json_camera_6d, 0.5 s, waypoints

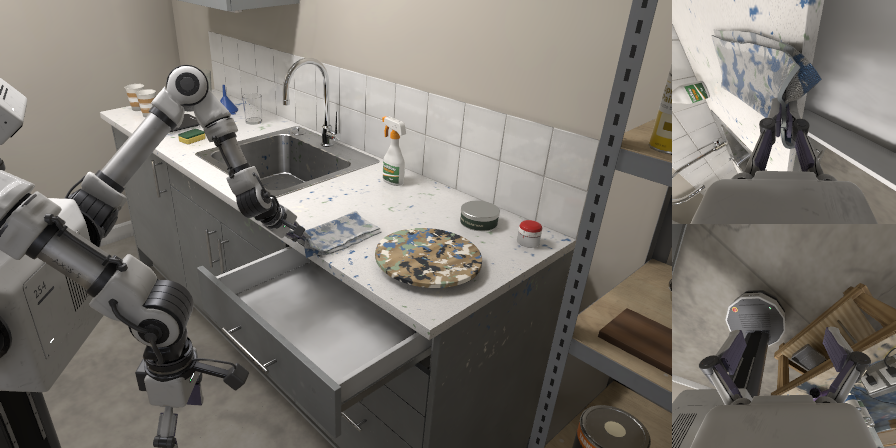R -226 307 831, 0 88 48, -9 48 -87, 96. L -90 39 1546, 52 44 74, -56 82 -9, 5. Camera 1727, -1 -88 -48
{"right": {"position": [-0.226, 0.307, 0.831], "rotation": [0.996, 0.045, -0.082, -0.094, 0.481, -0.872], "gripper": 0.096}, "left": {"position": [-0.090, 0.039, 1.546], "rotation": [0.644, 0.368, -0.671, -0.564, 0.821, -0.091], "gripper": 0.005}}

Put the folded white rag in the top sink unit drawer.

{"right": {"position": [-0.227, 0.306, 0.831], "rotation": [0.996, 0.043, -0.084, -0.094, 0.481, -0.872], "gripper": 0.096}, "left": {"position": [-0.088, -0.061, 1.487], "rotation": [0.694, 0.341, -0.634, -0.669, 0.631, -0.392], "gripper": 0.000}}
